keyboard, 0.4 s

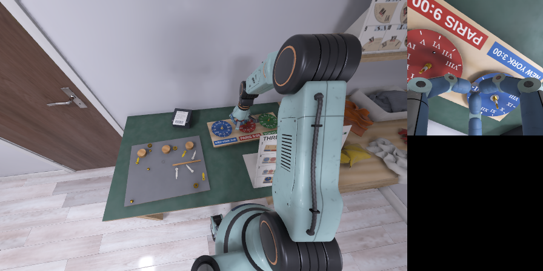R 200 632 503, -1 100 -1, -97 -1 -22, 14, tips 0 -15 132, 13 7 132, -13 7 132. Base. Head -7 56. Camera 733, 0 83 56, 100 0 0

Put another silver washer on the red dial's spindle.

> d64 r4 w44 e8 x14
